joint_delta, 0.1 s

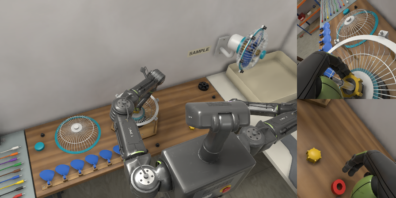R joints 92 89 -121 128 48 -35 38, 368 -322 36, 0 0 -100, 94 34 0, 51, tips 15 14 124, 23 80 125, 6 80 125, -10 40 66, -21 39 59. L joints 91 -3 -101 58 81 -115 156, 525 48 125, 2 0 -100, 14 -99 0, 40, tips 16 -18 124, 23 -72 125, 7 -74 125, -10 -43 56, -22 -42 51. Torso joints 403. Base. Camera -281 403 1222, 58 -31 -76, -41 -91 6

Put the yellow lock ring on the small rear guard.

R500500500500500500500501t500500500i500501500m500500500r500500500l500500500 L500500500499500500500485t502469491i501514496m498517495r500500500l501501501 B500500500
